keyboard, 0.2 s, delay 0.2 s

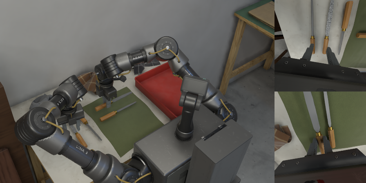R -107 1161 1129, 0 100 0, 59 0 -80, 20. L -243 1128 937, 1 100 1, 91 -1 42, 43. Base. Camera 1212, 2 69 72, 100 -3 0

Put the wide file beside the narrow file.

R> f9 s1 x20 L> a10 f31 s9 q1 x3
